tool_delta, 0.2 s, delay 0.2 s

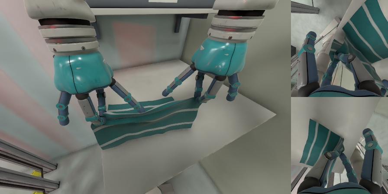R 134 161 184, 1 100 1, -10 1 -100, 0, tips 0 -4 124, 75 0 122, 0 9 123, -83 0 119. L -92 170 127, 3 99 -16, -15 16 98, 0, tips 0 3 122, 75 0 122, 0 -8 122, -85 0 118. Base. Head -6 42. Camera 298, 0 67 74, 100 0 0

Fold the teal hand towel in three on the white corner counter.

R493482514t500528477i500500500m500463466r500500500 L502521515506498522500t500474478i500500500m500536468r499500500 B500500500
